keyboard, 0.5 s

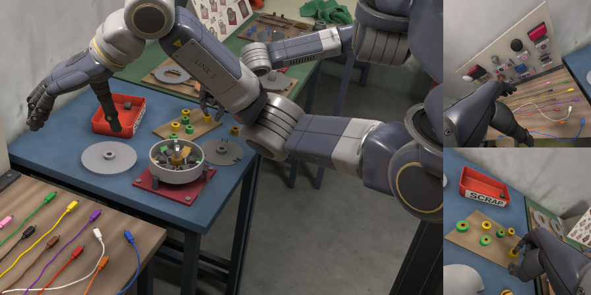R 44 763 1223, -1 100 0, -71 -1 70, 16, tips 15 24 124, 16 68 125, 6 43 74, -10 40 66, -21 40 59. L -182 465 691, 0 100 0, 100 0 -8, 96, tips 15 12 123, 21 -106 124, 4 -106 125, -13 -107 122, -28 -104 102. Base. Camera 803, 6 58 81, 100 -9 0

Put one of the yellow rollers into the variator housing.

R> a14 f5 w14 z2 index -1 1 1 L> a1 w1
